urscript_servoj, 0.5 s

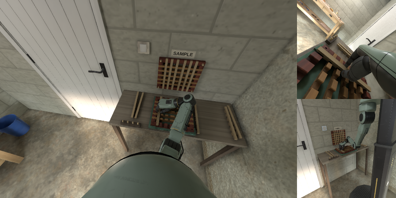R joints 27 29 74 56 -106 -95, 628 -77 50, 18 27 -95, 14 95 29, 2, tips 20 41 149, 22 71 150, 8 54 76, -14 52 67. Torso joints 619. Base. Head 1 49. Camera 108 2 796, 66 1 -76, 2 -100 0
servoj([0.4696, 0.5002, 1.2943, 0.9837, -1.8468, -1.6551])
rq_move(250)
set_thumb([0.020, 0.041, 0.149])
set_index([0.022, 0.071, 0.150])
set_middle([0.008, 0.054, 0.076])
set_ring([-0.014, 0.052, 0.067])
set_torso([0.619])
set_base([0.000, 0.000, 0.0000])
set_head([0.0223, 0.8564])

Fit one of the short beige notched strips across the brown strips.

servoj([0.4681, 0.5019, 1.3061, 0.9418, -1.8546, -1.6588])
rq_move(255)
set_thumb([0.022, 0.053, 0.145])
set_index([0.023, 0.060, 0.146])
set_middle([0.008, 0.053, 0.076])
set_base([0.000, 0.000, -0.0001])
set_head([0.0223, 0.8591])
